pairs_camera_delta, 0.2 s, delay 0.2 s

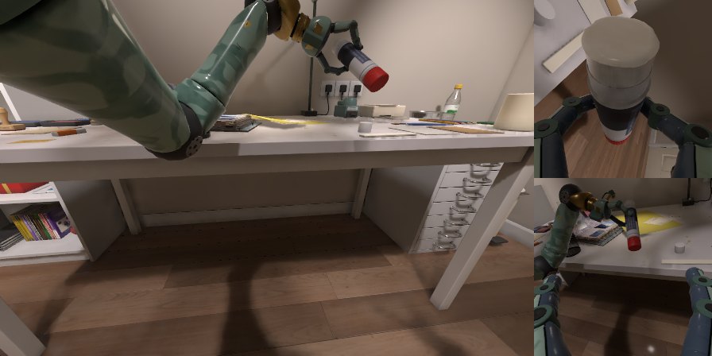R 259 -159 85, -45 -22 87, 89 -6 45, 83, tips 0 -50 96, 0 49 97. L 156 -222 324, 93 32 18, 34 -56 -76, 24, tips 0 14 94, 0 -20 95. Head 39 23. Camera 827, 0 -92 -39

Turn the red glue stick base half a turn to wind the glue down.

R: position x=-1 y=-3 z=+25 rotation rx=-5.9 ry=+0.1 rz=+8.3 | L: position x=+16 y=+12 z=-21 rotation rx=-15.4 ry=+3.4 rz=-6.6 grip=-15 thumb thumb_x=+0 thumb_y=-32 thumb_z=-25 index index_x=+0 index_y=+45 index_z=-50
